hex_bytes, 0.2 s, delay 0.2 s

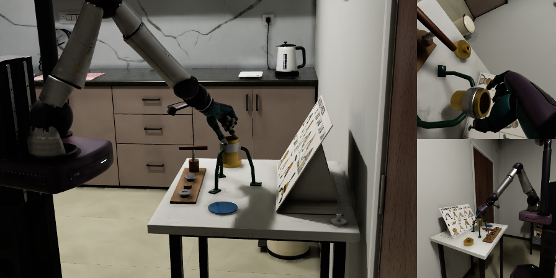R 54 469 1638, 48 85 -20, 38 0 93, 46, tips 15 5 125, 15 89 126, 6 43 74, -10 40 66, -21 39 59. Base. Camera 630, -1 28 96, 100 3 0

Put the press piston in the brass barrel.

7387F472F800800800840800800800800800800800800800800800800800800800800800800
